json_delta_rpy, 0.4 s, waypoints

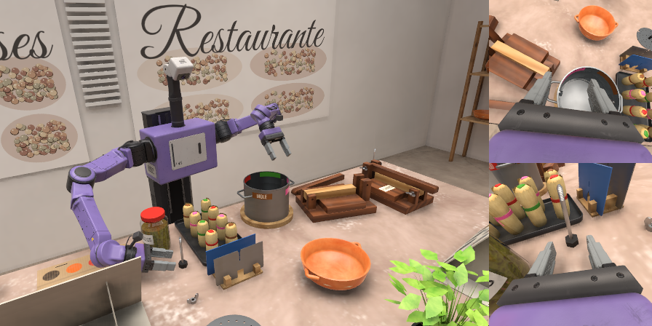R 571 -361 36, 34 86 -38, 93 -36 1, 60. L 544 209 268, 70 -10 -71, -14 -99 0, 70. Base. Camera 1458 -743 752, -72 59 -37, 64 77 -3

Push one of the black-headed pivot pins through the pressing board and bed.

{"right": {"position": {"x": 16.1, "y": 37.8, "z": -17.1}, "rotation": {"roll": 0.1, "pitch": 0.1, "yaw": 3.9}}, "left": {"position": {"x": 0.0, "y": 0.0, "z": -0.3}}}
